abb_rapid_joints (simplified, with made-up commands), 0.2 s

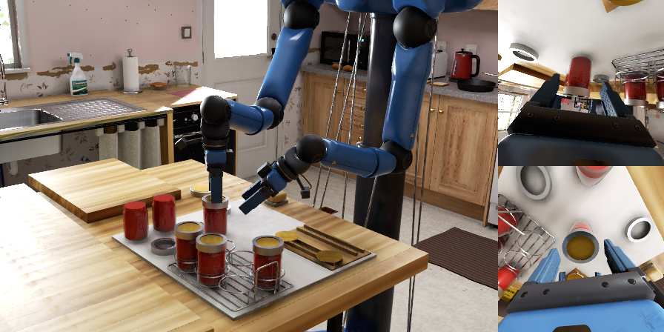R joints -23 37 73 0 -109 -124, 596 -1 132, 0 0 -100, -55 -83 0, 83. L joints -7 -1 110 28 -71 -38, 537 59 108, 52 -51 -68, 70 71 0, 77. Torso joints 835. Base. Camera 1488 1167 669, -62 -72 -30, -76 65 1
T_ROB_R: MoveAbsJ [-22.6,36.7,72.6,0.1,-109.2,-124.0], v10, fine, tool0;
T_ROB_R: g_MoveTo 83.2;
T_ROB_L: MoveAbsJ [-7.1,-0.9,110.1,28.2,-71.2,-37.6], v10, fine, tool0;
T_ROB_L: g_MoveTo 76.9;
Set_torso [835.3];
Set_base [0.0,0.0,0.0];

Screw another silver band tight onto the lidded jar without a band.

T_ROB_R: MoveAbsJ [-22.5,36.9,72.1,0.2,-109.2,-126.1], v10, fine, tool0;
